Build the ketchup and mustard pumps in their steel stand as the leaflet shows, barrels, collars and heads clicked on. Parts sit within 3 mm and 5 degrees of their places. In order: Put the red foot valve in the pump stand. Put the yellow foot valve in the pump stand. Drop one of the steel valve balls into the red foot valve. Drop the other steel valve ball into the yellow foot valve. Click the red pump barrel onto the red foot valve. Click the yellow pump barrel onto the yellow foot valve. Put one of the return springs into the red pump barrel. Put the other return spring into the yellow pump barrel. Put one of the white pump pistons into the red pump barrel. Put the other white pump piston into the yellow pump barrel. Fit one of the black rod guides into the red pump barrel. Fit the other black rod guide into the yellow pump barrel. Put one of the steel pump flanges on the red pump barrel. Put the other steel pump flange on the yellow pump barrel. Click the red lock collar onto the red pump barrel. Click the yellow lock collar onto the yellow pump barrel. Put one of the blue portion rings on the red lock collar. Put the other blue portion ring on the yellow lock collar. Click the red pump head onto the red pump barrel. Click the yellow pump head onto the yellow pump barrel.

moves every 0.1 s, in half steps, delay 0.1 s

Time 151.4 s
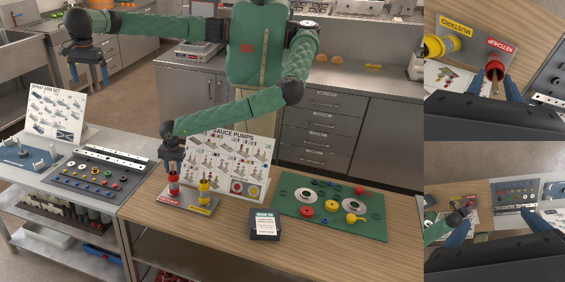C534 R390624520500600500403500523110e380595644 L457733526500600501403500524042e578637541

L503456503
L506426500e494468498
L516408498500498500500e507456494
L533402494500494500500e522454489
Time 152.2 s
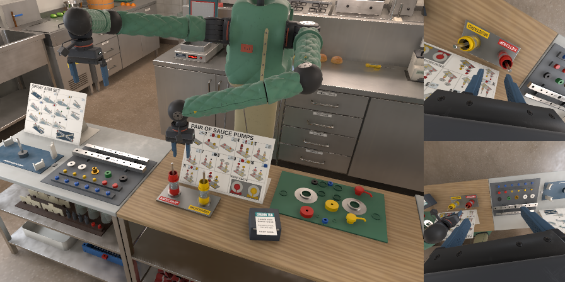C534 R390624520500600500403500523110e380596644 L470708524500600500401500516046e591622536

L612516479500482500500e587510488
L610520480500482500500e585516491
L609524482501482498500e578520495
L612526480501482498500e581522498
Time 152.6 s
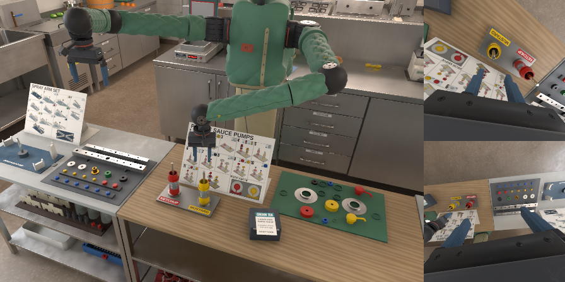C534 R390624520500600500403500523110e380595645 L493712519499600500400499503046e612621533

L607520481500484500500e584516502
L612524480502482501500e585512504
L614526479500482500500
L610520478500482500500
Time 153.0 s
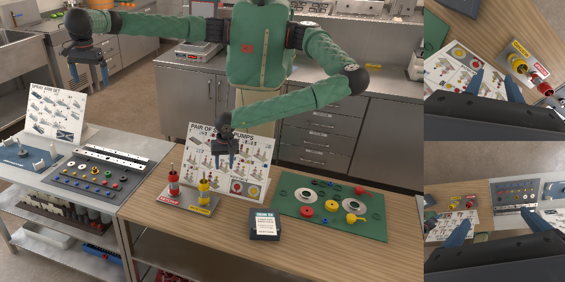C534 R390624520500600500403500523110e380596645 L516718515499600500401499490046e633622533

L610522480501482498500e575520513
L611524482501482498500e578516516
L611524482500482500500e579510519
L614526486500482500500e575518522
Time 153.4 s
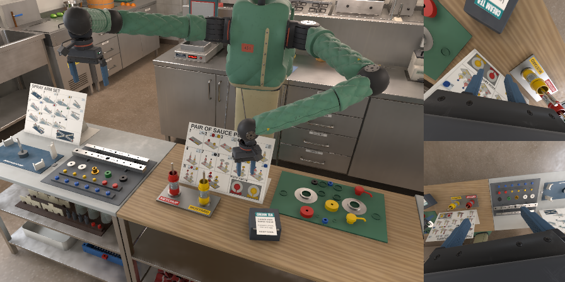C534 R390624520500600500403500523110e380595645 L538723510500600500403500477046e653624537

L613522483500482500500e578512525
L612522489500482500500e571514527
L613528494500482500500e574516530
L609522497500482500500e571514533
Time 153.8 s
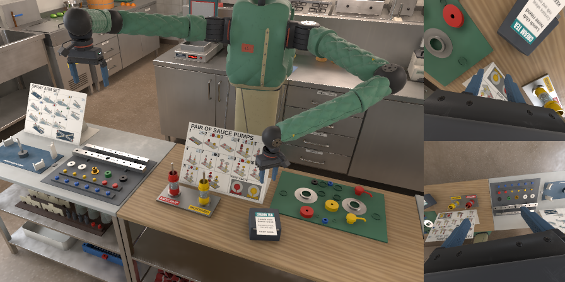C534 R390624520500600500403500523110e380596645 L562728507500600500406500465046e672625543

L610526506501482498500e572516536
L608524520501482498500e569510537
L603526538500482500500e571510542
L597522552500482500500
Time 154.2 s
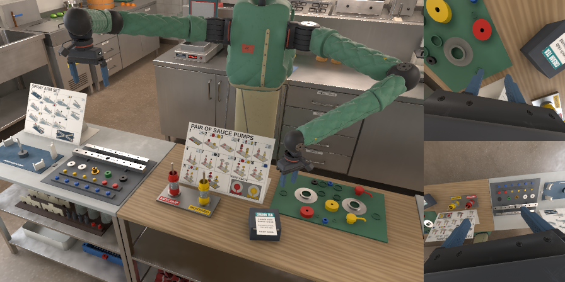C534 R390624520500600500403500523110e380596645 L584734510500600500412500453046e689627552

L592524565500482500500
L585526573500482500500
L585526578500482500500e566514555
L582526581500482500500e562510555
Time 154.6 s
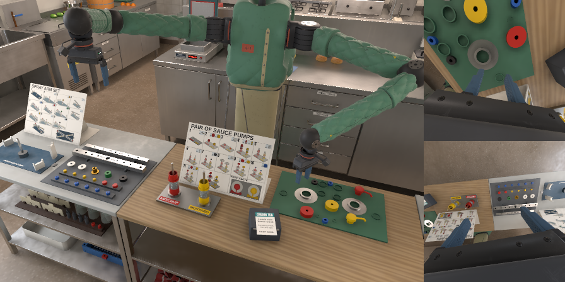C534 R390624520500600500403500523110e380596645 L602739523500600500419500441046e707628564

L578524579500482500500e557508556
L577528581500482500500e553508556
L572536577500484500500e547512554
L559550563501488498500
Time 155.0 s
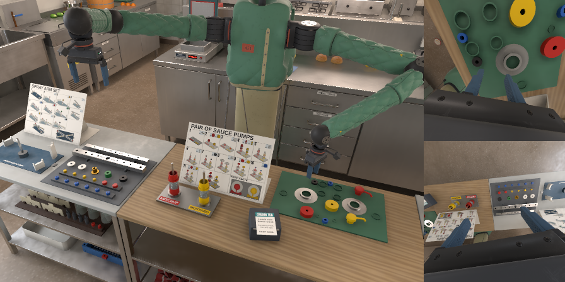C534 R390624520500600500403500523110e380596644 L618745540500600499427499432046e721629578

L541560547501490498500
L521550523
L507534509
L501514503
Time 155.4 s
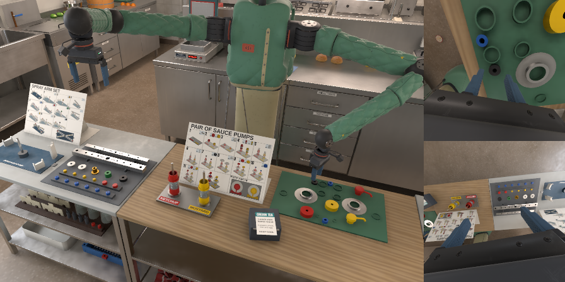C534 R390624520500600500403500523110e380596644 L626756548500600500431500428046e726634584

L499504502
hold
hold
L501496503
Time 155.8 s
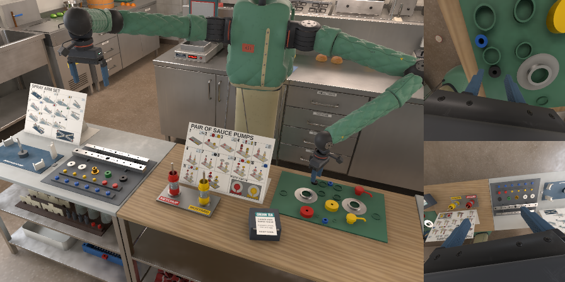C534 R390624520500600500403500523110e380596644 L626758548500600500431500427046e726635584

hold
L500498500
hold
L499498502
hold
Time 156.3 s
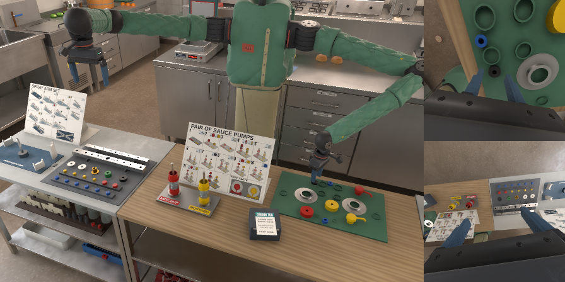C534 R390624520500600500403500523110e380596644 L625758548500600500431500428046e726635584

hold
hold
L499512502
L499526502
L501528503
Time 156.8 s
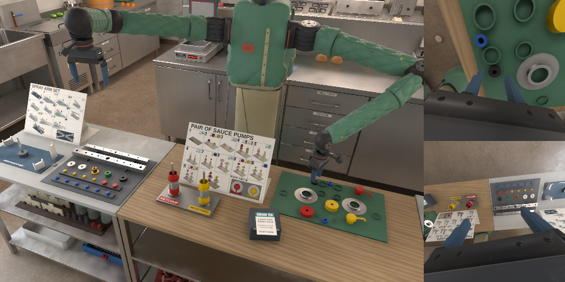C534 R390624520500600500403500523110e380596644 L625759548500600500431500428046e726635584

L502522501e485510483
Le487502484
L499502502
hold
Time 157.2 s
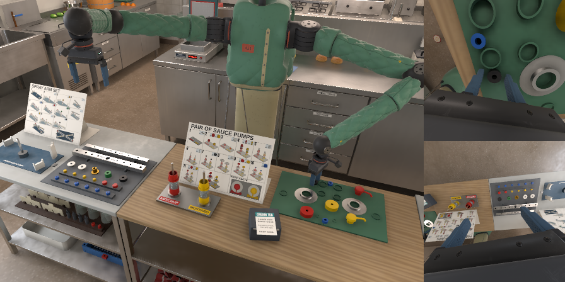C534 R390624520500600500403500523110e380596644 L625764548500600500431500428046e724637582

L501498503500500500473
hold
hold
L501498503
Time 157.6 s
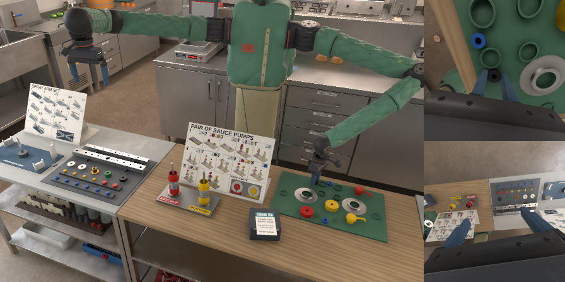C534 R390624520500600500403500523110e380596644 L625764548500600500431500428029e724637582

hold
hold
L501478503
L501456503
L502426501
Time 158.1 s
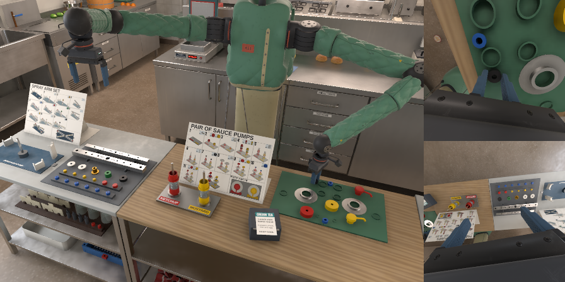C534 R390624520500600500403500523110e380596644 L625761548500600500431500428029e724636582

L500404500e517466516
L496388500e517460516
L488384497502502501500e510460508
L472392489502506501500
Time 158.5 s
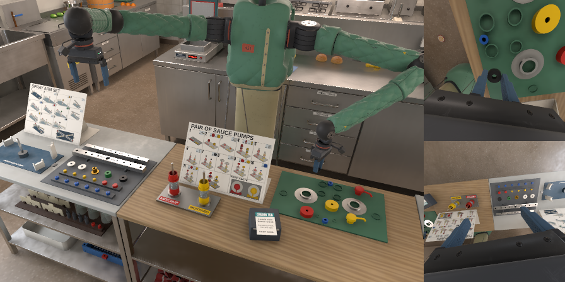C534 R390624520500600500403500523110e380596644 L625741548500600499431500428029e729630588

L453406479500510500500
L431428468500516500500
L415448459500520500500e429482415
L401468456500522500500
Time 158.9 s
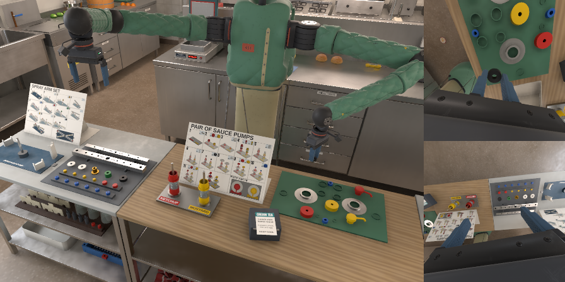C534 R390624520500600500403500523110e380596644 L614724542500600500425500434029e727624584

L395478455500522500500
L394486457500522500500
L396488458499522502500e398496416
L395490462499522502500
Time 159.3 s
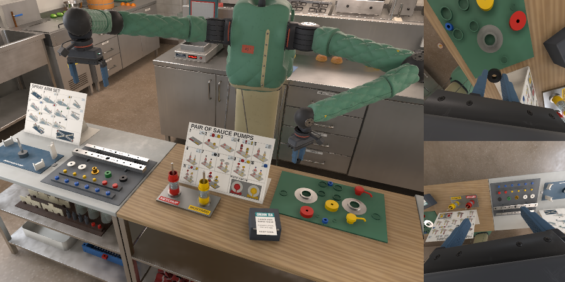C534 R390624519500600500403500523110e381597644 L592720532500600501415501447029e709622566

L394488463497522501500
L393492465498524499500
L393490465500524500500e391500439
L390488468499522502500e387498443
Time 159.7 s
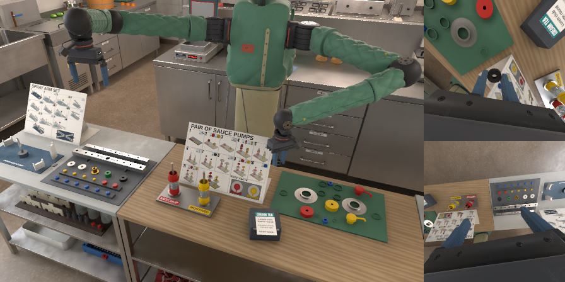C534 R390624520500600500403500523110e380596644 L569719524501600500408501462029e689622551

L390488473499522502500
L389488476499524502500
L392490478500524500500e382512461
L389488481499522502500e381508465
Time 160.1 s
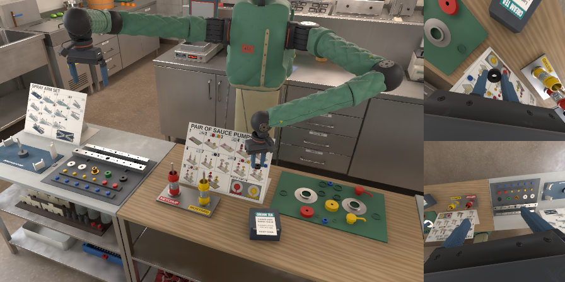C534 R390624520500600500403500523110e380596644 L546717518500600500402500478029e667621541

Re509502478 L388488485497522501500e378508470
L390492488497522501500e384518477
L389484487499522502500e382510482
L391492492500522500500e376518486
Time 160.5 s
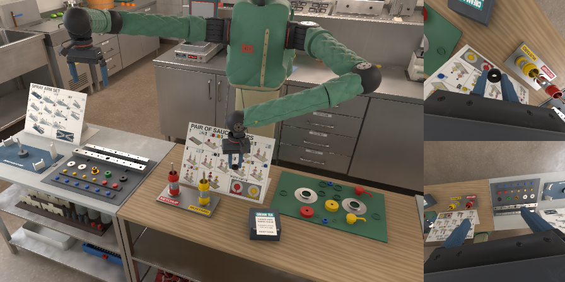C534 R390624520500600500403500523110e380596644 L521715514500600500400500494029e644621535

L390490494499522502500e380516492
L396496497499522502500
L405496494497520501500
L438506499497514501500
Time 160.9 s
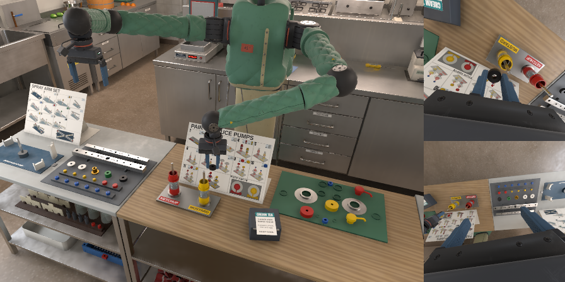C534 R390624520500600500403500523110e380595645 L498714512500600501401500510029e622623533

L470510501
L491506501499502502500
hold
hold
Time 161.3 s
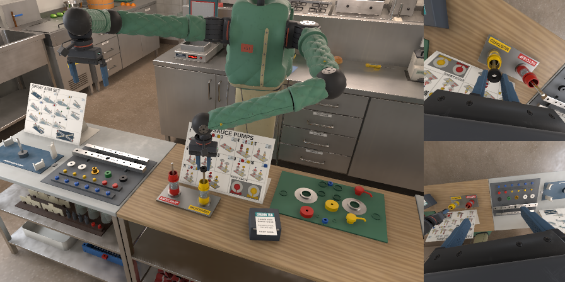C534 R390624520500600500403500523110e380595645 L491716512500600500401500515029e613626533

hold
hold
L504500502
L504504502
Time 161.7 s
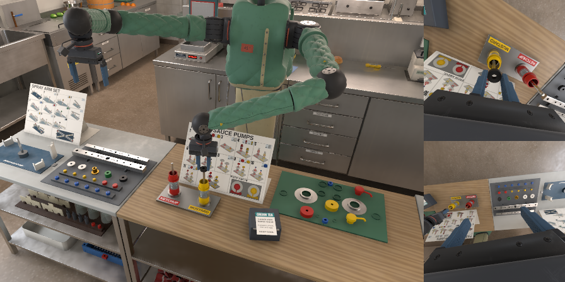C534 R390624520500600500403500523110e380595645 L491716512499600500401500515029e613626533

L504506502
L503506503
L503506503
L503508503e478512502
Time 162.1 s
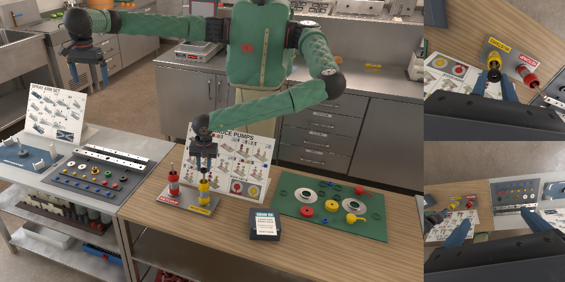C534 R390624520500600500403500523110e380595645 L492718512500600500401500515029e613627533

hold
hold
hold
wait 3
L504496502
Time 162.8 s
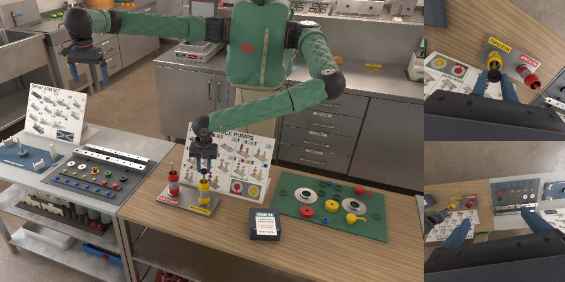C534 R390624520500600500403500523110e380595645 L492719512500600500401500515029e612626533

hold
L504496502
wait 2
L504510502
L502524501
L501534503
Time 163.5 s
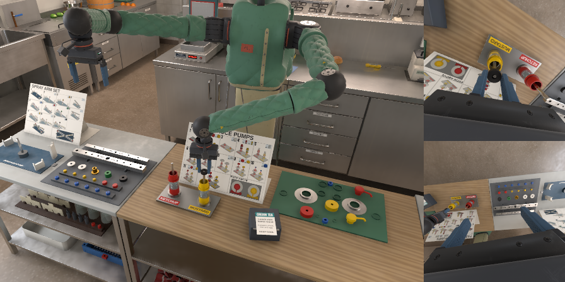C534 R390624520500600500403500523110e380595645 L492721512500600500401500515029e613627533

L501536503
L502538501
L502534501
L502526501e479522504
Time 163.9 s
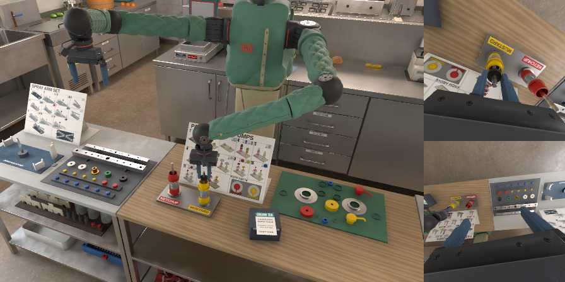C534 R390624520500600500403500523110e380595645 L492729512500600500401500515029e611632534

L503518503
L501508503
hold
hold
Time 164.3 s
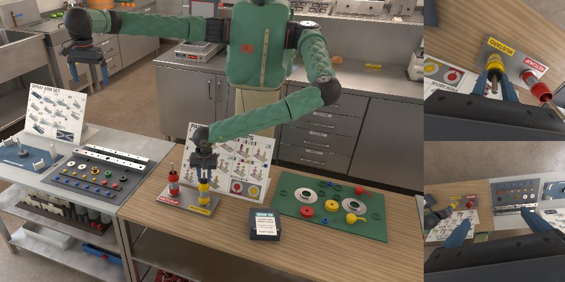C534 R390624520500600500403500523110e380596645 L492732512500600499401500515029e610634534

hold
L501496503
L501488503
hold
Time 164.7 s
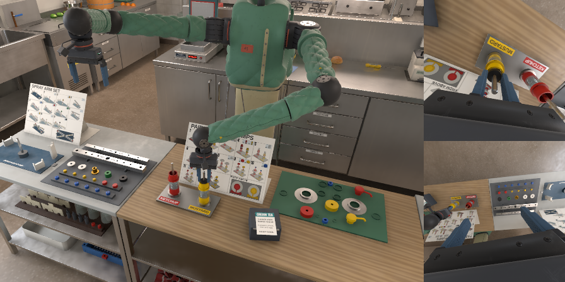C534 R390624520500600500403500523110e380596644 L492732512500600500401500515029e610634534

L503490503
hold
hold
L502504501
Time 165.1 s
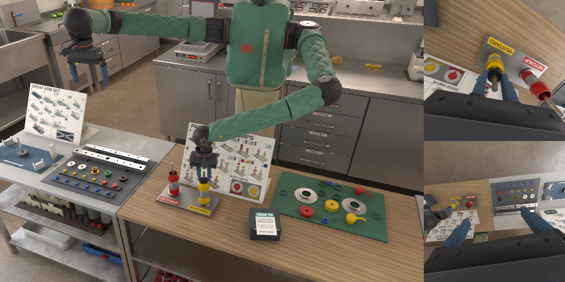C534 R390624520500600500403500523110e380596645 L492731512499600500401500515029e611633534

L502510501
L502508501
hold
L503498503
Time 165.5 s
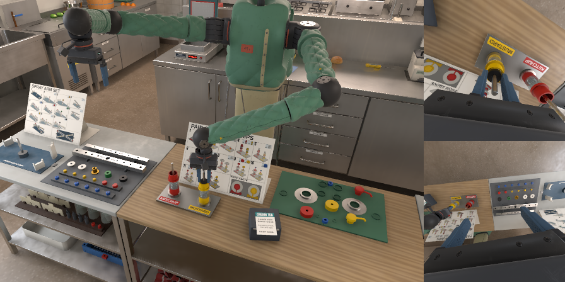C534 R390624520500600500403500523110e380596644 L492733512500600500401500515029e610634534

hold
hold
L502496501
hold
L500496500
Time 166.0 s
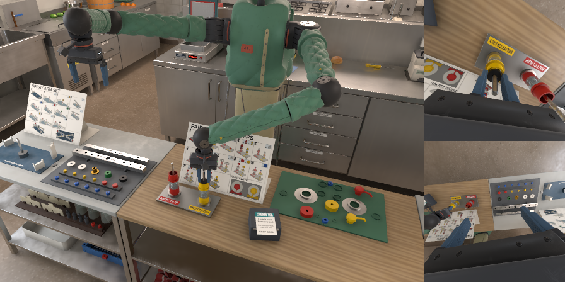C534 R390624520500600500403500523110e380596645 L492733512499600500401500515029e610634534

hold
hold
hold
L504496502500500500513
hold
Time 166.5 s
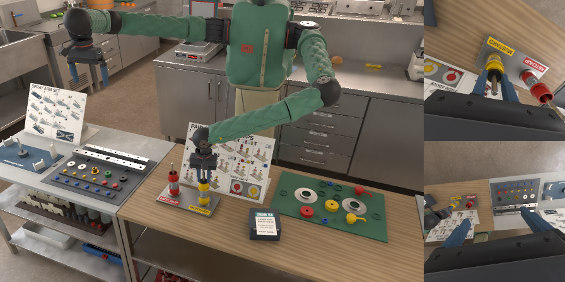C534 R390624520500600500403500523110e380596644 L491733512500600500401500515029e610634534

hold
hold
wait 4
L503498503
hold
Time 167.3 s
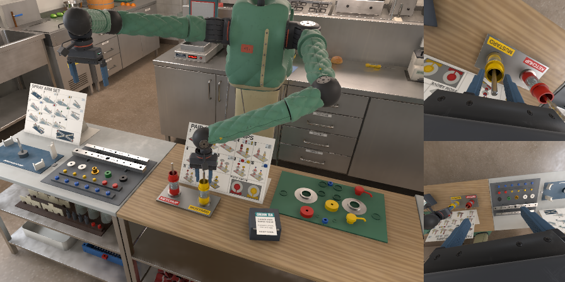C534 R390624520500600500403500523110e380596644 L492733512500600500401500515042e610634534

hold
hold
L501480503
L504458502
L511432500e499474497
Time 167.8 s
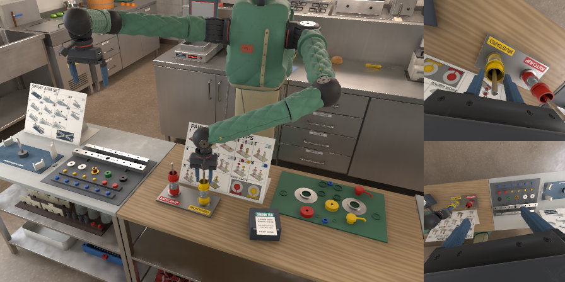C534 R390624520500600500403500523110e380596644 L492732512500600500401500515042e610634534

L522418500e512462496
L540416497e528460496
L562438497500502500530e546474497
L585464493e567486499
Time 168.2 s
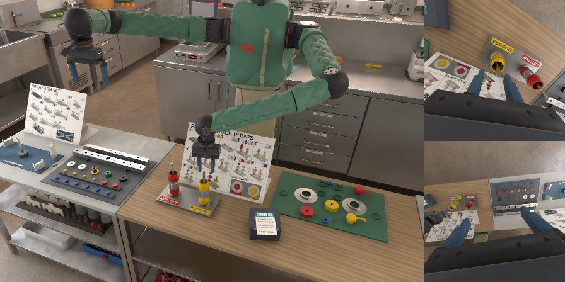C534 R390624520500600500403500523110e380595645 L496717512500600500401500515042e617625533

L601492491e579502502
Re509504478 L606508489502502501500e578510506
L607520492e579516508
L606526493501502498500e575518511
